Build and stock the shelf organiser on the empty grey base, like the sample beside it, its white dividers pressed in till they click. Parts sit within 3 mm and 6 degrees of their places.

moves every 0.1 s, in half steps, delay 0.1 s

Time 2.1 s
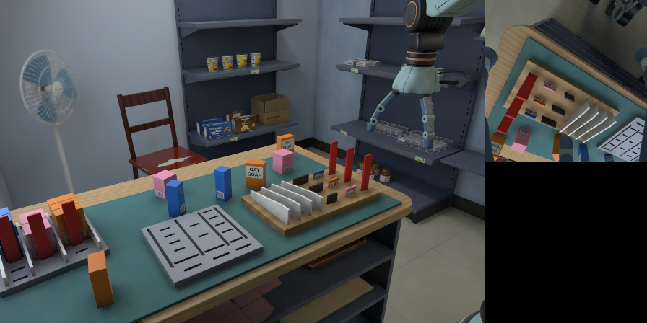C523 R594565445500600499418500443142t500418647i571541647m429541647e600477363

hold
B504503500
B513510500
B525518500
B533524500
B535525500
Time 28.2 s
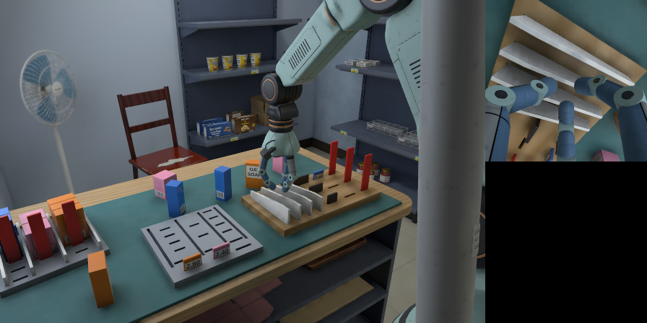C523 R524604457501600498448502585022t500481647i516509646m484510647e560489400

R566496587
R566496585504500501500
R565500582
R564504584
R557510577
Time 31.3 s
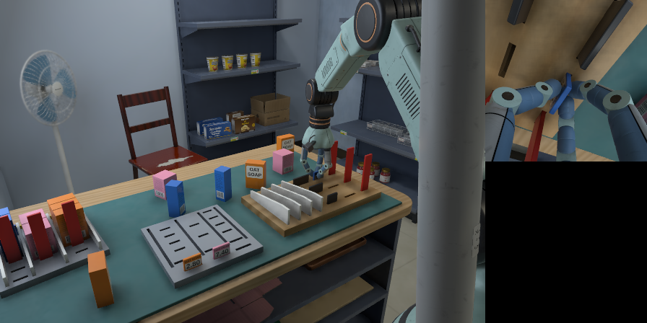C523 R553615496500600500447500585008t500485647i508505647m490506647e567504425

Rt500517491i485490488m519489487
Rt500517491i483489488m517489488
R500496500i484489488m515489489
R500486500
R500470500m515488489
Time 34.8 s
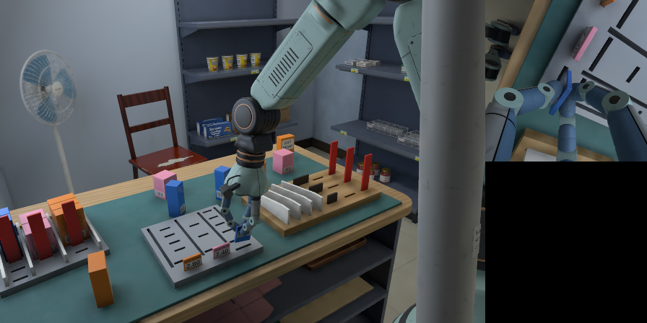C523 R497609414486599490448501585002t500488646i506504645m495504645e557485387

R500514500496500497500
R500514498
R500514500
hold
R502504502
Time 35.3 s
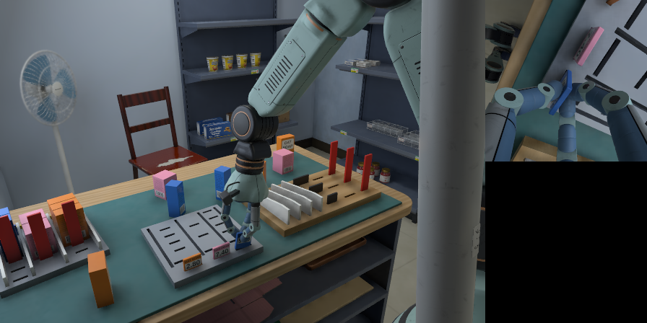C523 R497613414487599488448503585002t500488646i506504645m495504645e554487390

R506502503
R508500503500500498500
R502502500505500491500
R495504495511500483500
R491506495513500482500
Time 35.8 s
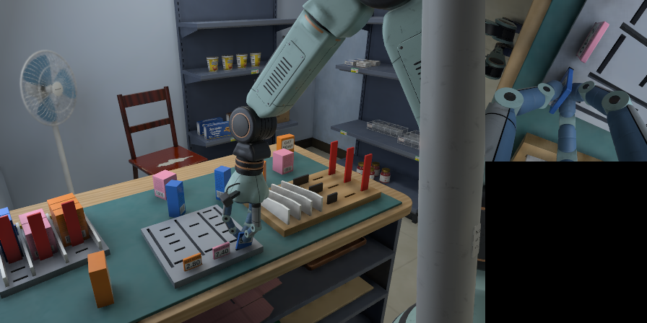C523 R497614414494599492448503585002t500488646i506504645m495505645e552487389

R490506497511500483500
R494506497508500489500
R496506497
R498508498
R498508498
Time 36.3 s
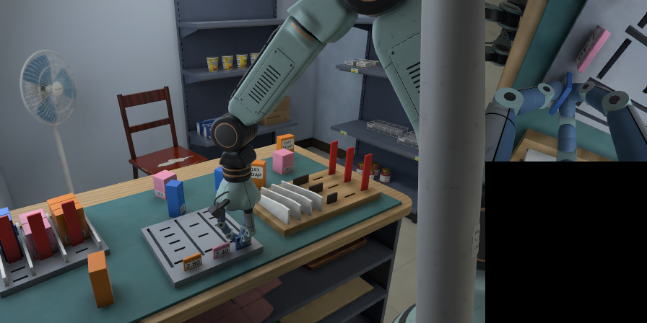C523 R496615413502600498448503585002t500488646i506504645m495504645e548489389

R500506500
hold
hold
R500502500498500500500t500512494i487492491m513491491
Rt500504498i495497497m505497497
Rt500499500i501500500m499500500
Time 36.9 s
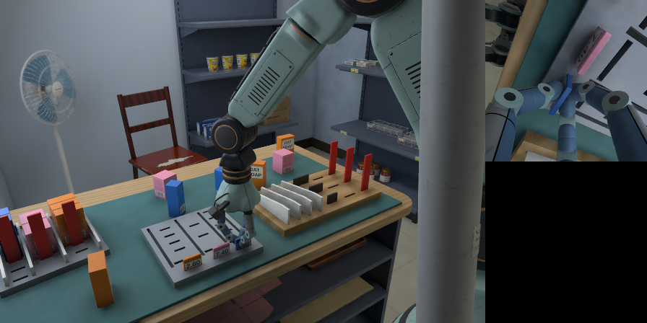C523 R496616413502600498448503585002t500488646i506504645m495504645e548489389

Rt500497500i503501500m497501500
Rt500495500i504502500m496502500
Rt500493500i508504501m492504501
Rt500495500i508504501m492504501
Rt500499500
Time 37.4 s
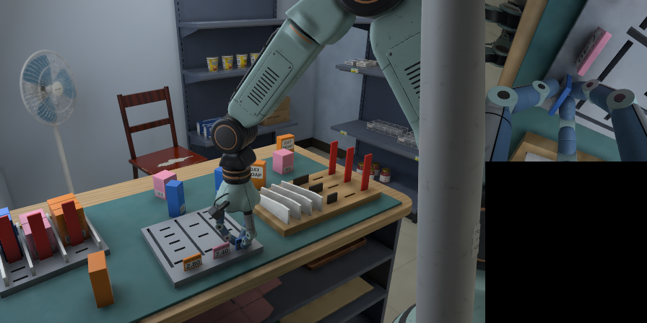C523 R496616413502600497448503585016t500480646i512508646m488508646e547489390

Ri503501500
R500490500m498500500
R500480500
R501468504
R508460513
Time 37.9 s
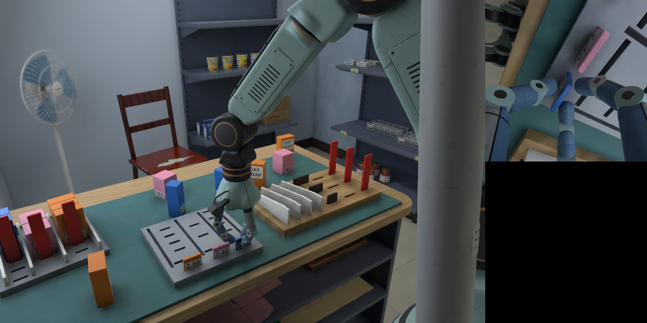C523 R496614413502600497448503585022t500481646i516510646m484510646e549489389

R519462533
R532470555502500500500
R543480575
R550488586
R553494589
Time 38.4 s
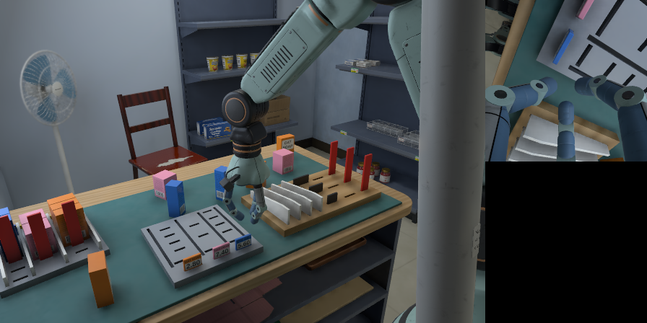C523 R503605425501600498448503585022t500481646i516510646m484509646e556486389

R553496591502500500500
R553496591
R555496593
R553498593
R553498591502500498500
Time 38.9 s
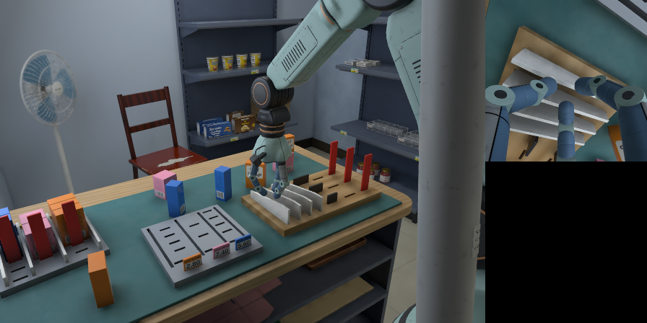C523 R517604450501600498448502585022t500481646i516510646m484509646e559488397

R553498591504500501500
R553498591
R551502589
R548506584502498498500
R542514573
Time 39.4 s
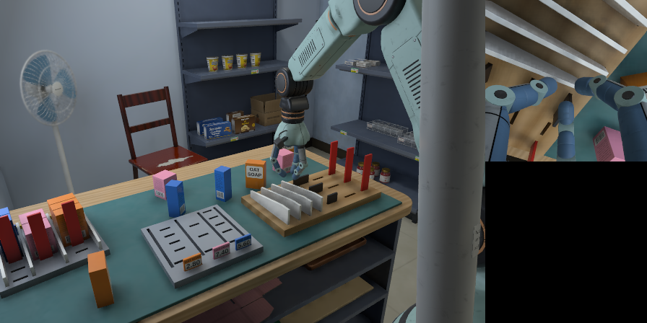C523 R533604477500600499448501585022t500481646i516510646m483509646e562495412

R532520553502500500500
R519522533
R508520515
R503512505
hold
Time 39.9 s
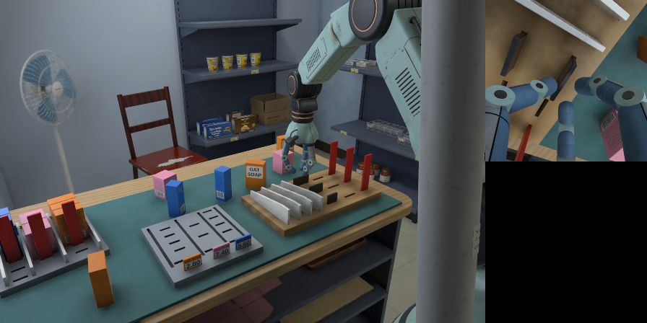C523 R539608488500600499447500585022t500481646i516510646m483509646e563500418

hold
hold
R498506500
R500514500
R500520500
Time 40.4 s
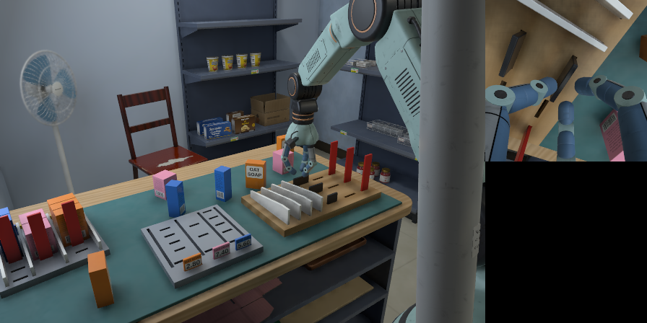C523 R540609488500600500448500585022t500481646i516510646m483509646e562500419

R500524500
R500524500
R500516500
R500508498
hold
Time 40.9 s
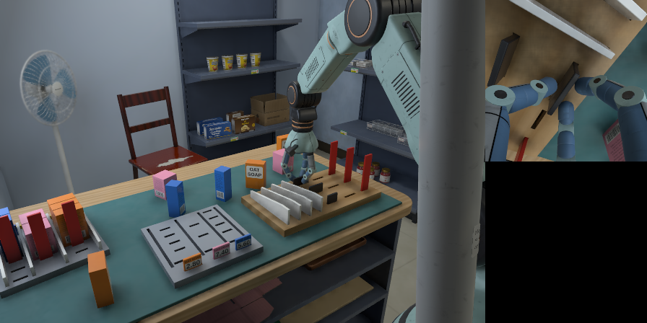C523 R540615488500600500447500585022t500481646i516510646m483509646e562502421

R500500500
hold
Rt500505500i496498500m504498500
hold
Rt500505500i496498500m504498500
Rt500505500i496497500m504498500
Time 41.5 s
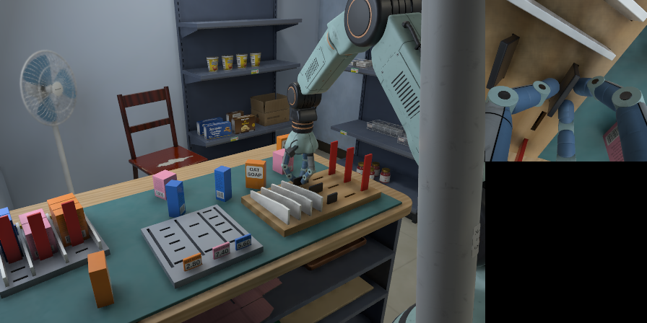C523 R540615488500600500447500585016t500484646i514508646m486508646e562502421

Rt500505500i496497500m504498500
Rt500499500i496497500m504497500
Rt500499500i495497500m500499500
Ri495497499
Ri495496499
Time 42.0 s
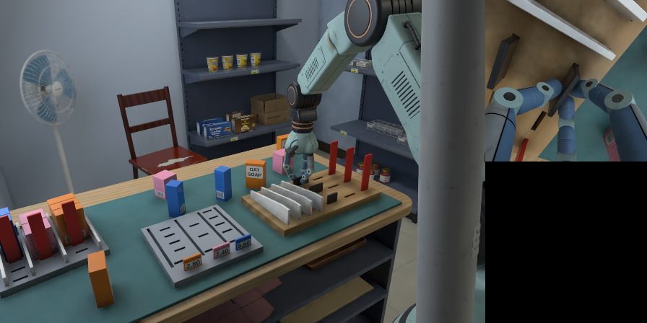C523 R540615488500600500448500585009t500486647i509506647m490506647e562502421

Rt500505498i495497497m505497498
Rt500512494i489493492m513493492
Rt500517491i483489487m519489488
R500498500t500517491i483488487m517489488
R500490500i484488488m517489488
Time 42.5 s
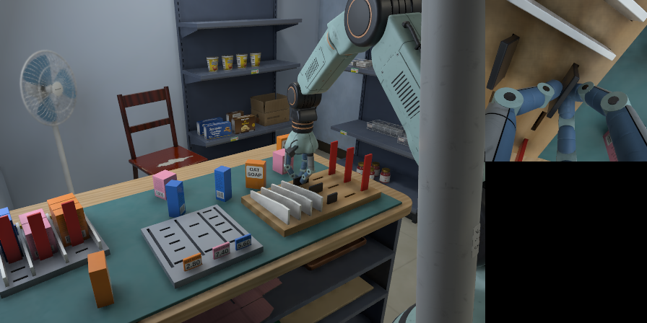C523 R540615488500600500448500585002t500487646i505504646m493505645e562502421

R500480500
R500462500
R496448497i485488488
R486446484
R472452470
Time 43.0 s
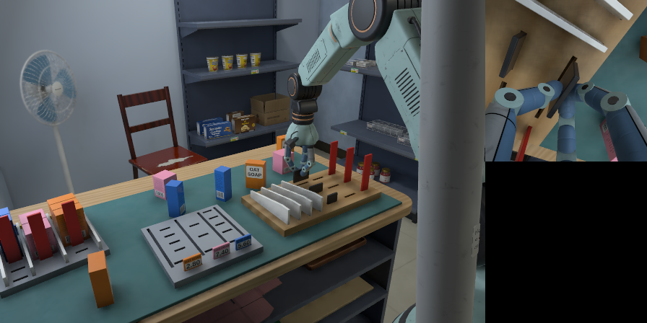C523 R539606487500600500448500585002t500488646i505504646m494504645e563497416

R456464453500500502500i483489486
R446478439
R440490430498500502500
R434498425497500504500
R432500427497500504500
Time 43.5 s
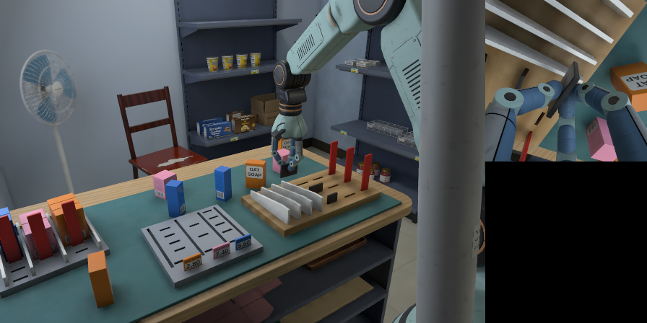C523 R525599472499600500448500585002t500488646i505504645m494504645e560491405

R430502425497500504500
R431504423497500504500
R431504423495500503500
R431502423495500503500
R431502423497500504500
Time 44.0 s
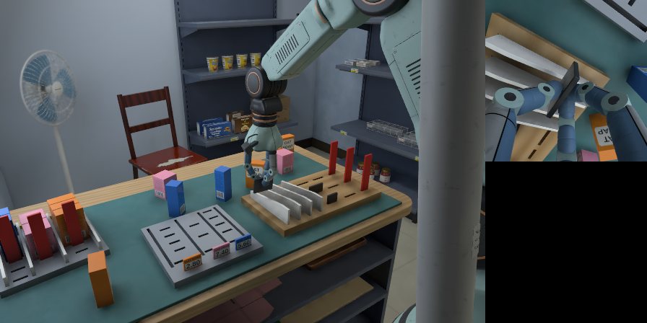C523 R508600453496600498448500585002t500488646i505504645m494504645e557489398

R431504421497500506500
R433504423
R432504425497500504500
R430504425497500504500
R432504425497500504500
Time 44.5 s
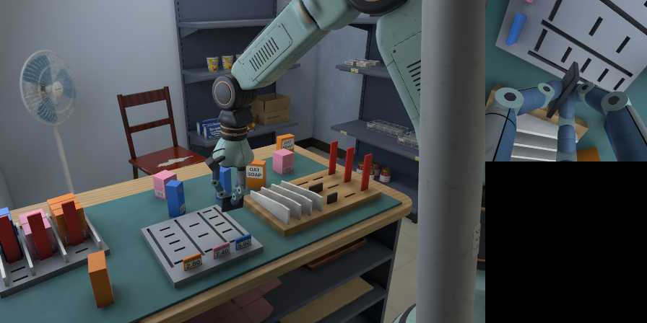C523 R489601432494600497448499585002t500488646i505504645m494504645e551489392

R433504423497500504500
R436508428497500504500
R439514432497500504500
R451522446497500504500
R463530460497500504500i483488487
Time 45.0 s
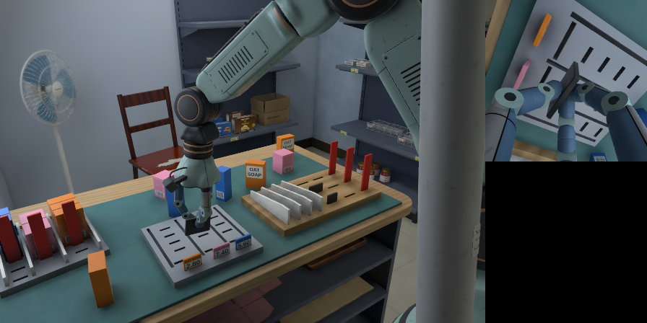C523 R471603412491600495448499585002t500488646i505504645m494504645e543491388

R481528479
R493522493
R500512500
hold
hold
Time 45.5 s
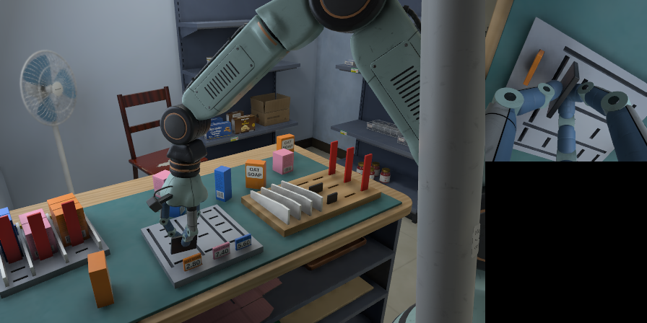C523 R466609406490599494448500585002t500488646i505504645m494504645e538494388

hold
R502504498496498499500
R503508496492498497500
R503512496493498495500
R503514496494498497500
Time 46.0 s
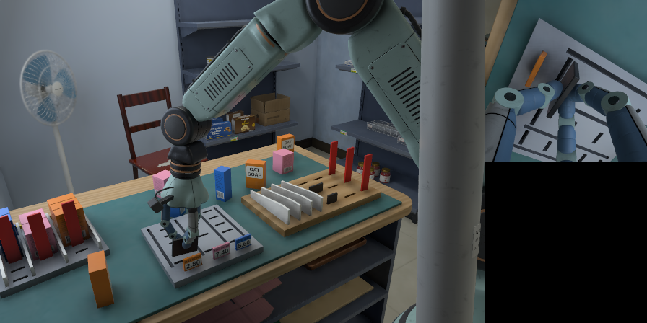C523 R466611405492599490447504585002t500488646i505504645m494504645e536495389

R501514496
R500512498
R502508500
R504504503
R506502503
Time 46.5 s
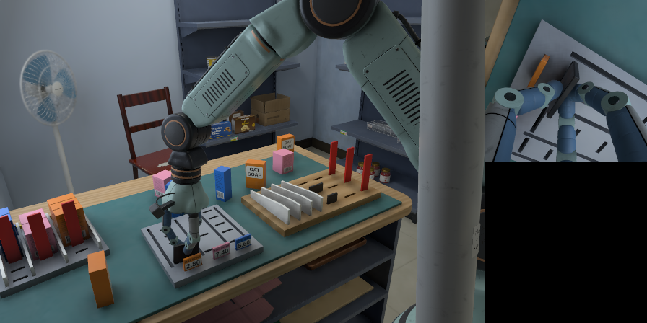C523 R467613405492599489447505584002t500488646i505504645m494504645e535496390

R506500503500500498500
R502502500503500492500
R498504498506500487500
R494504497508500487500
R494504497508500487500i483489487
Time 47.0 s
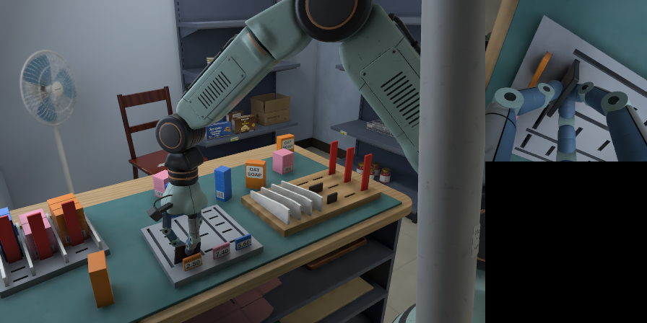C523 R467614405498600492447506584002t500488646i505504645m494504645e534497389

R496506497
R496508497502498498500
R498508500
R500508500500500500500
R500506500
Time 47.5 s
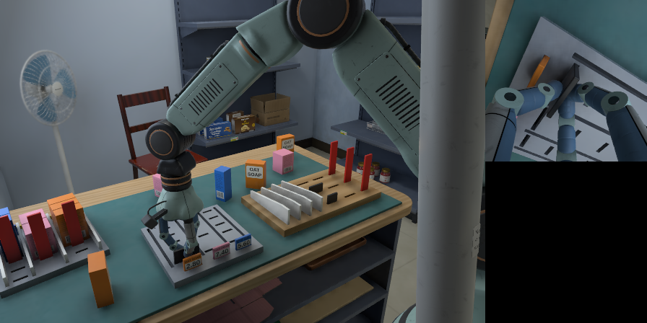C523 R466616405503600495447506584002t500488646i505504645m494504645e530500389

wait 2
Rt500512494i487491491m513492492
Rt500504498i495497497m504497497
Rt500499500i501501500m499500500
Rt500497500i503501500m497501500
Rt500495500i504502500m496502500
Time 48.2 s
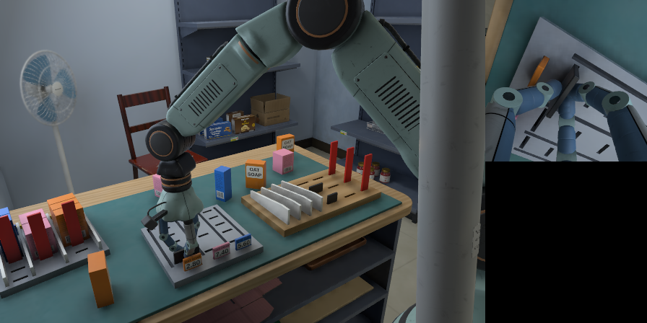C523 R466616405503600495447506584005t500486647i506505646m493505645e530500389

Rt500494500i508504501m493503501
Ri508504501m493503501
Rt500499500i507502501
R500498500m497502501
R500490500
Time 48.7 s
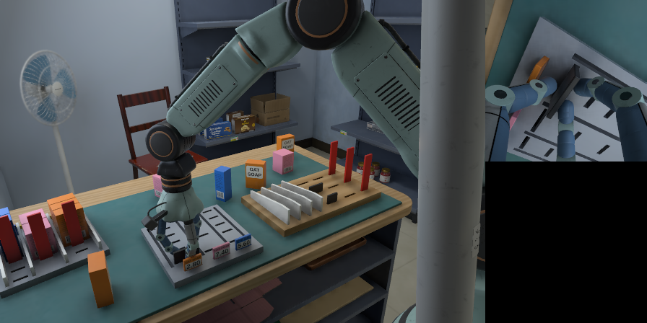C523 R466616405503600495447506584021t500480647i515509647m485509646e530500389

R500480500
R504470503
R511462510
R529462525
R547470539502500500500
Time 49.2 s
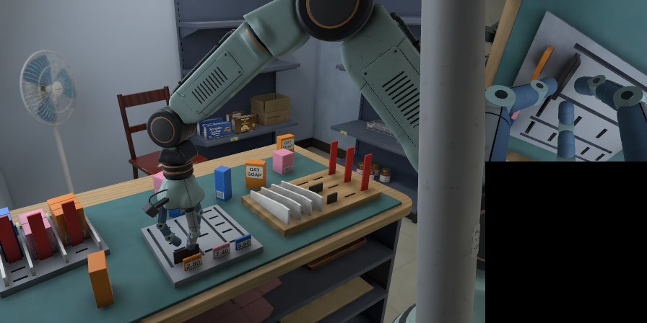C523 R468609406503600495447506584022t500481647i516509647m484510646e534497388

R563480554
R572488561
R575492566502500500500
R577494566
R581496569
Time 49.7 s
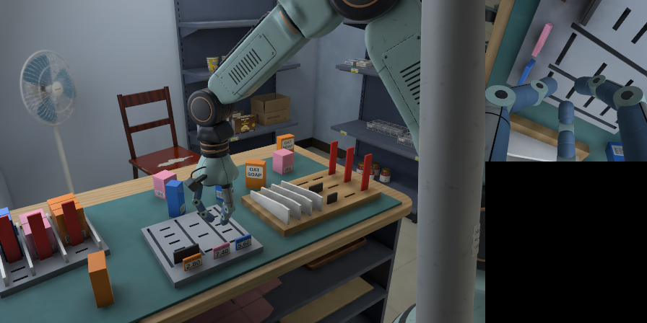C523 R487605422502600496447504584022t500481647i516509647m484510647e546491391

R581498569502500498500
R579498568
R579498568502502500500
R581498569504502501500
R581496569
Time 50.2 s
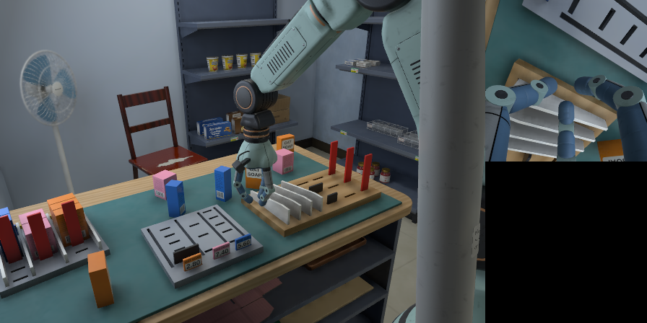C523 R509604441501600497447503585022t500481647i516509647m484510647e556488394

R579496566
R579498566502500498500
R579498566
R579498568502500500500
R577502566504500501500
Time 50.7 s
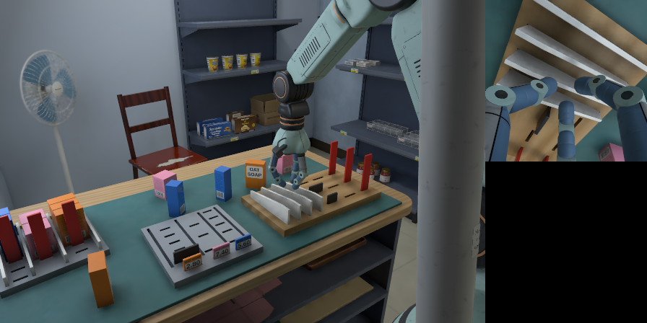C523 R531603459500600498447502585022t500481647i516509647m484510647e563487399

R574508562
R563514554
R548520542
R529522525
R512520512
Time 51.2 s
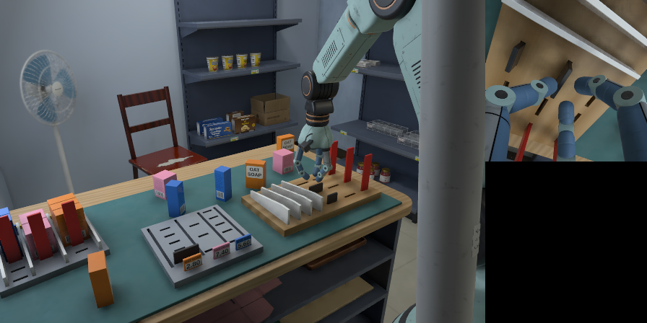C523 R548607474500600499447500585022t500481647i516509647m484510647e567491408

R504512503
R500504500
hold
hold
R500506500
R498514500
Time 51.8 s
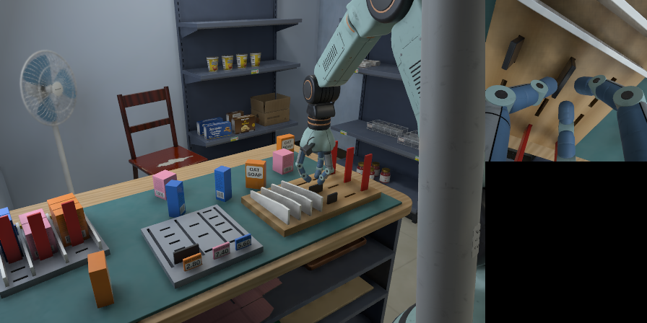C523 R548609474500600500447500585022t500481647i516509647m484510647e567492409

R498522500
R500526500
R500524500
R500518500
hold
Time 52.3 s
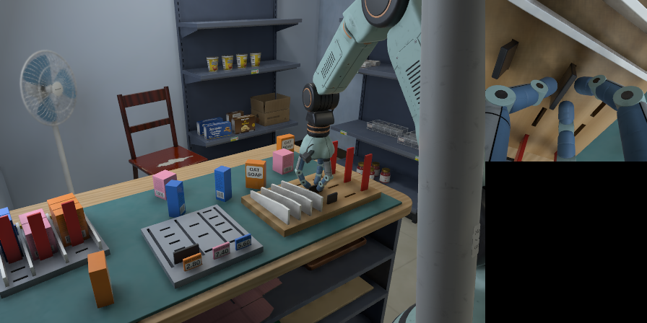C523 R548614474500600500447500585022t500481647i516509647m484510647e566494412

hold
hold
Rt500505500i495498500m504497500
hold
Rt500505500i495497500m504497500
Rt500505500i495497500m505497500
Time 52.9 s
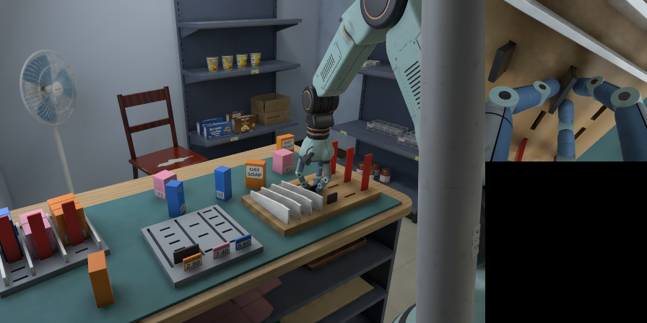C523 R548615474500600500447500585016t500484647i513508647m486508647e566494412

Rt500505500i495497500m505498500
Rt500500499i495497500m503499500
Rt500499499i494496499m500500499
Rt500505498i496496497m504497498
Rt500513495i490493492m512493493
